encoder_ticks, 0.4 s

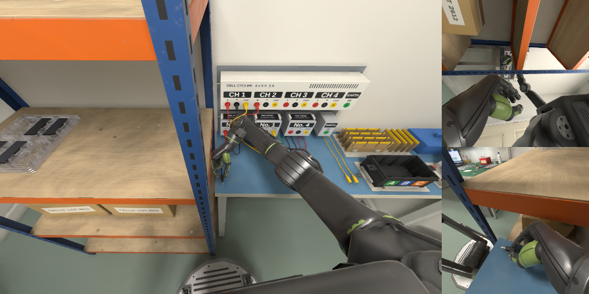R joints 56 8 -47 35 87 -99 -53, 457 -69 25, -64 -3 -76, 6 99 -9, 0, tips 15 36 124, 16 57 125, 7 44 64, -10 41 57, -21 40 52. L joints -45 13 12 76 145 -104 -17, 71 213 47, -6 -74 66, -96 22 15, 10, tips 15 -34 125, 21 -59 126, 4 -59 126, -13 -60 122, -28 -62 109. Torso joints 444. Base. Head -9 49. Camera 99 -10 610, 65 -10 -75, -15 -99 0
2686,2134,1512,2445,3035,916,1443,0,15,36,124,16,57,125,7,44,64,-10,41,57,-21,40,52,1539,2191,2189,2913,3694,859,1851,10,15,-34,125,21,-59,126,4,-59,126,-13,-60,122,-28,-62,109,444,0,0,2048,1951,2601

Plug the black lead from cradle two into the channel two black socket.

2529,2329,1603,2864,3070,1046,1792,0,16,44,122,17,51,123,7,45,63,-11,42,56,-21,42,51,1541,2191,2188,2910,3693,858,1850,10,15,-34,125,21,-59,126,4,-59,126,-13,-60,122,-28,-61,109,445,0,0,2048,1951,2601
